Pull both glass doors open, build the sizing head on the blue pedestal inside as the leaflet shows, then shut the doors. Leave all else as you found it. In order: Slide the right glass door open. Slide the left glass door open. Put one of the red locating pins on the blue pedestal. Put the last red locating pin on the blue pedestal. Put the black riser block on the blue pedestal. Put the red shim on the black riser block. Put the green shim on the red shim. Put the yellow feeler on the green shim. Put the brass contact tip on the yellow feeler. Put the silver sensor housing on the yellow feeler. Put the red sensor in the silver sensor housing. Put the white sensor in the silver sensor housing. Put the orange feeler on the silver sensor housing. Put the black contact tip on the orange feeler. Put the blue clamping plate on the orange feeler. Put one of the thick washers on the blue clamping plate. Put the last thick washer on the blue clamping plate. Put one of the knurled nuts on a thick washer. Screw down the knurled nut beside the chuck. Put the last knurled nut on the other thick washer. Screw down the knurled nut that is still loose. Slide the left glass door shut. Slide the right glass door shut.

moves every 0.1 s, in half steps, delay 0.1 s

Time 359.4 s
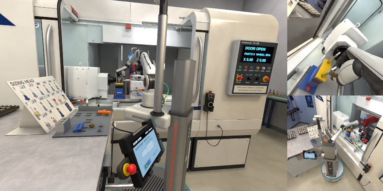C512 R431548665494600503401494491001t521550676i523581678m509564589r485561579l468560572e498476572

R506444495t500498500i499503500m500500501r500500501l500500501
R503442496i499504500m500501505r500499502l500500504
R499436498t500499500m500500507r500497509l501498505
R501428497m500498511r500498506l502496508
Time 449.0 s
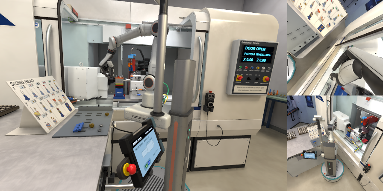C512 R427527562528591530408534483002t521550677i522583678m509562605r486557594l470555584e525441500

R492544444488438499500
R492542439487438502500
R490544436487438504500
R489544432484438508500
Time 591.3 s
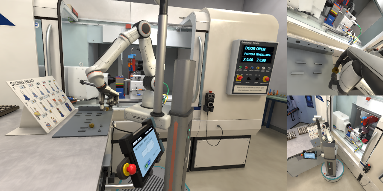C512 R441579482502600503538496592011t525543654i525586656m509564589r486560580l469559572e495445489

R498442528500498500500
R495436554500494500500
R495440585502492499500
R493446611503490501500
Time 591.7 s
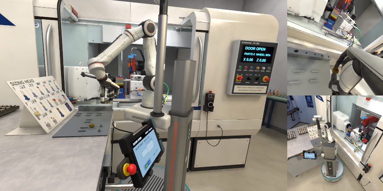C512 R441568488501600502536497593011t525543654i525585656m509564589r486560580l469559572e504442496

R491452625503490501500
R492454627503488501500
R491456625504488500500
R492456627507488501500
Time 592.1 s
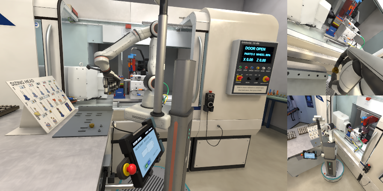C512 R438556516501600501527499596011t525543654i525585656m509564589r486560580l469559572e519441504

R491456630507488501500
R491456630505488502500
R489454631505490502500
R491454630507490501500
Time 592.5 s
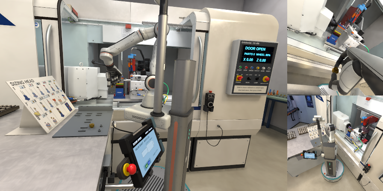C512 R436547544501600501518499598011t525543654i525585656m509564589r486560580l469559572e528441504

R492454627507488501500
R490454628505488502500
R491454630505488502500
R492456627507488501500
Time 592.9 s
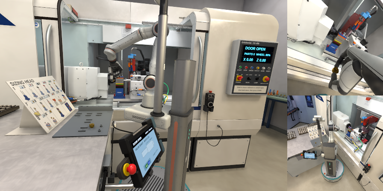C512 R433537571500600501509499600011t525543654i525585656m509564589r486560580l469559572e527441501

R492454627507490501500
R491452630505490502500
R491454630505488502500
R490456628505488502500
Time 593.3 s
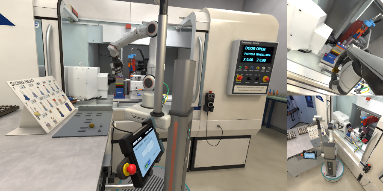C512 R431529595500600501502499600011t525543654i525585656m509564589r486560580l469559572e519441504

R490454628505488502500
R491454630505488502500
R492454627505488502500
R492456627504490503500
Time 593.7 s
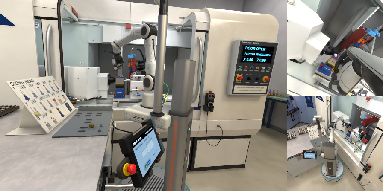C512 R428519626500600502491498600011t525543654i525585656m509564589r486560580l469559572e508442515

R491470625504490503500
R491490616505490502500
R492516591
R494536559504498503500t499506498r499501499
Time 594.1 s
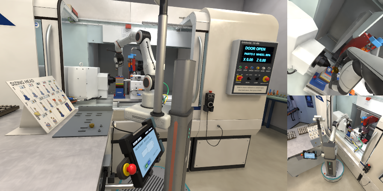C512 R426514652500600502484498599011t525543654i525585656m509564589r486560580l469559572e498448533

R495540531
R500530518
R499516507
hold
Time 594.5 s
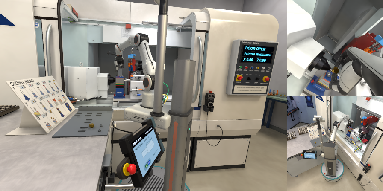C512 R425522659499600502483498599011t524543654i525586657m509564589r485561580l469559572e495452540

hold
R501498497502500499500
hold
hold
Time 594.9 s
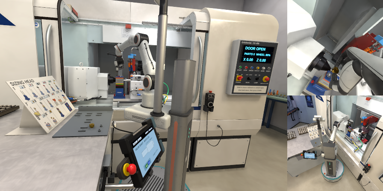C512 R425522659499600503483497599011t523543654i525586657m509564589r485561580l469559572e495452540

hold
hold
hold
R502496495
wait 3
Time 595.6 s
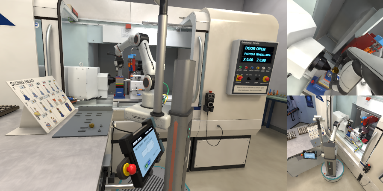C512 R425522658499600503483497599011t523543654i525586657m509564589r485561580l469559572e495452539

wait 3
R504504498499500503500
R503512496
R503518496500500504500
R501520497498500505500
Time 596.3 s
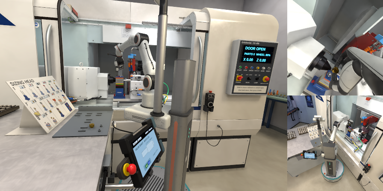C512 R425524658498600503483497599011t523543654i525586657m509564589r485561580l469559572e495451539

R503518496498500505500
R503512496
hold
hold
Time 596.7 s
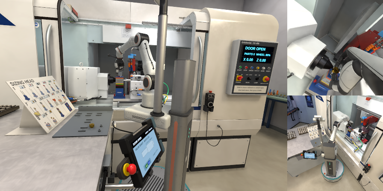C512 R425528658495600502483498599011t523543654i525586657m509564589r485561580l469559572e496451539

R502498499
R502500499
R501502497
R501502497
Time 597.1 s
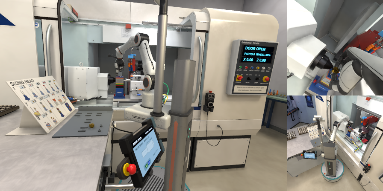C512 R425528658495600502483497599011t523543654i525586657m509564589r485561580l469559572e496451539

R501502497
R503502496
R503502496
R502504499
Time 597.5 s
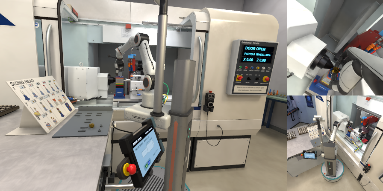C512 R425529658495600502483497599011t523543654i525586657m509564589r485561580l469559572e495451539

R502506499
R501508497
R501504497
hold
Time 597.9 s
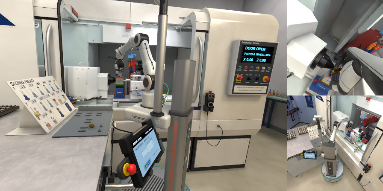C512 R425531658495600502483497599011t523543654i525586657m509564589r485561580l469559572e495452540

R501498497
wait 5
Rt501504498i501496498m500500501r500500501l500500501
Rt500497500i500503500m500500503r500499502l500499502
Rt499495500i501505500m500499504r500499503l501499503
Rt494497500i505503500m500499504r500499503l501499503
R504498498t489501500i511499500m500500503r500500503
Rt485505500i513495500m500500503l501500502
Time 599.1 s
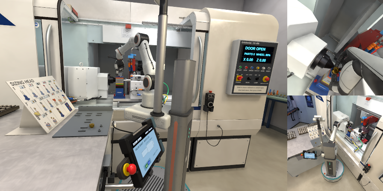C512 R425531658495600502483497599016t521539654i527590657m509563593r486560583l469558575e495452540

Rt489507500i510494500r500500502l501500502
Rt496507500i503493500m500500502
Rt503508499i497492498r500499502
Rt506509498i495491497m500500501l500500501
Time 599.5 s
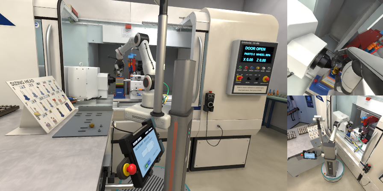C512 R425531658495600502483497599006t507546654i541583657m509563596r486560586l469558578e495452540

Rt507506499m500500501
Rt506504499i496495498
Rt507503498i495496497m500500501l501500501
Rt508503498i494496497r500500501
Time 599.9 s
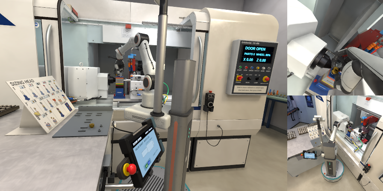C512 R425531658495600502483497599001t510549655i539580657m509563598r486559587l469558578e495452540

Rt509503498i494496497
Rt510504498i494496497
Rt510505498i494495497
Rt509506497i495495496
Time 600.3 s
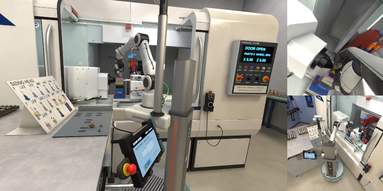C512 R425531658495600502483497599006t515545655i533583657m509563598r486559588l470558579e495452540

Rt508507497i496494497m500500501
Rt504499499i498501499
Rt502496500i499504500
Rt501495500i501505500
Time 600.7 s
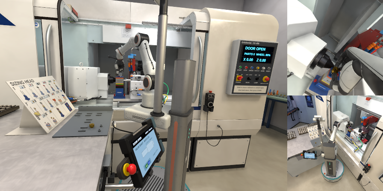C512 R425531658495600502483497599010t522543655i525586657m509563599r486559588l470558579e495452540

Rt497497500i503503500
Rt491500500i509499500
Rt486504500i512496500
Rt487507500i512494500
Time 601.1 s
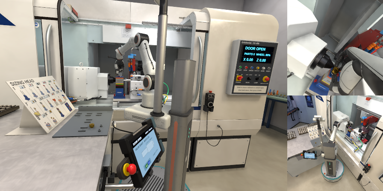C512 R425531658495600502483497599017t519539655i530590657m509563599r486559588l470558579e495452540

Rt493507499i506494499
Rt501508499i500493499
Rt505509499i495491498
Rt506508499i495492498
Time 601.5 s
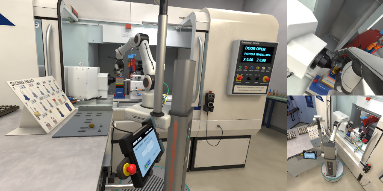C512 R425531658495600502483497599004t508547654i540582656m509563599r486559588l470558579e495452540

Rt506505499i496494498
Rt507504498i496495497
Rt508503498i495496497
Rt509503498i494496497
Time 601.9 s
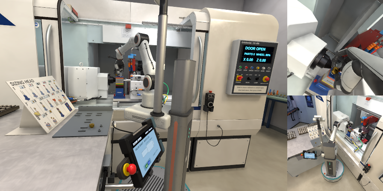C512 R425531658495600502483497599002t510548655i538580657m509563599r486559588l470558579e495452540

Rt509504498i493496497
Rt510504497i494496496
Rt509505497i494495497
Rt508506497i496494497
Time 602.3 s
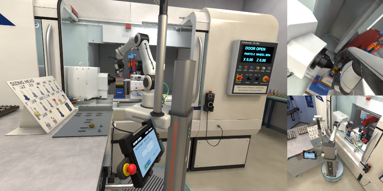C512 R425531658495600502483497599008t517544655i531584657m509563599r486559588l470558579e495452540

hold
Rt502498500i499503500
Rt501495500i500505500
Rt499496500i501505500
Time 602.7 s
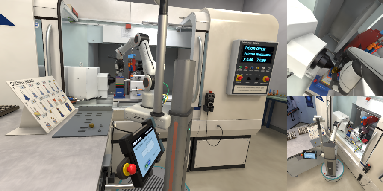C512 R425531658495600502483497599010t522543655i526585657m509563599r486559588l470558579e495452540

Rt494498500i506502500
Rt488503500i511498500
Rt486506500i513494500
Rt490507499i509493499
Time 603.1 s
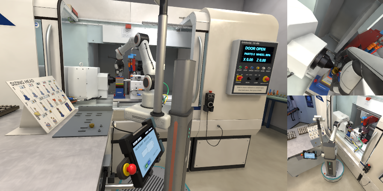C512 R425531658495600502483497599016t516539655i532589657m509563599r486559588l470558579e495452540

Rt498507499i503493499
Rt504508499i497492498
Rt506509499i494492498
Rt506505499
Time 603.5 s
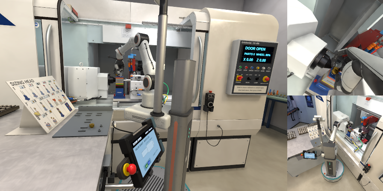C512 R425531658495600502483497599002t508548654i540581656m509563599r486559588l470558579e495452540

Rt507504499
Rt508504498i496495497
Rt508504498i494496497
Rt509504497i493496496
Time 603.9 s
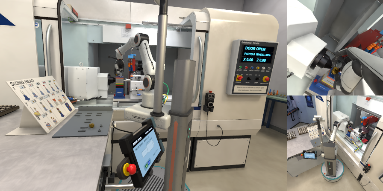C512 R425531658495600502483497599003t511548655i538581657m509563599r486559588l470558579e495452540

Rt510504497i493496496
Rt510505497i495495497
Rt509506497i496494497
Rt507507497i497494497
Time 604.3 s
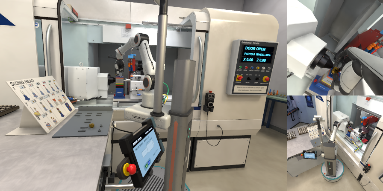C512 R425531658495600502483497599008t518544655i530585657m509563599r486559588l470558579e495452540

Rt503499500i498501500
Rt501496500i499504500
Rt500495500i501505500
Rt495497500i504503500
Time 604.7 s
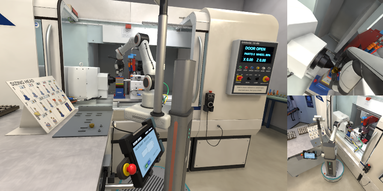C512 R425531658495600502483497599011t523542655i526586657m509563599r486559588l470558579e495452540

Rt490501500i510499500
Rt486505500i513495500
Rt488507500i511494500
Rt495507499i505494499
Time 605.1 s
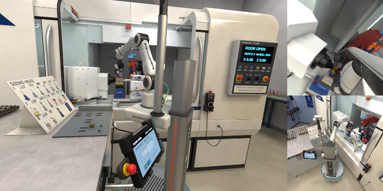C512 R425531658495600502483497599014t513541655i536588657m509563599r486559588l470558579e495452540

Rt501508499i498493499
Rt506509498i495491497
Rt507506499i495493498
hold
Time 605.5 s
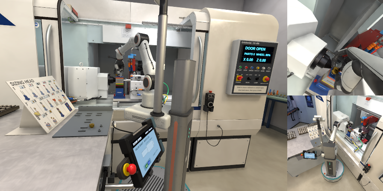C512 R425531658495600502483497599001t509549654i539580656m509563599r486559588l470558579e495452540

R501498497t506504499i495495498
Rt508503498i495496497
Rt509503498i494496497
Rt510504497i494496496
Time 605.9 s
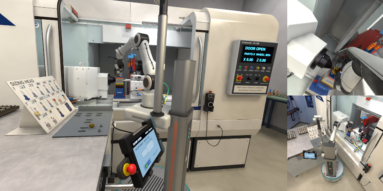C512 R425531658495600502483497599003t511548655i536581657m509563599r486559588l470558579e495452540

Rt510505498i493496497
Rt510506497i494495497
Rt509506497
Rt505499500i498500500
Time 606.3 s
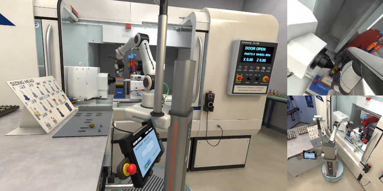C512 R425531658495600502483497599009t519544655i527585657m509563599r486559588l470558579e495452540

Rt502497500i499503500
Rt501495499i500505500
Rt498497499i502503499
Rt492499500i507500500
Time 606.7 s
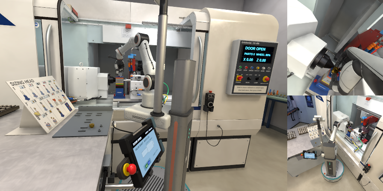C512 R425531658495600502483497599013t523541655i525588657m509563599r486559588l470558579e495452540

Rt487504500i512496500
Rt486506500i513494500
Rt492507500i508494500
Rt499507500i501493499
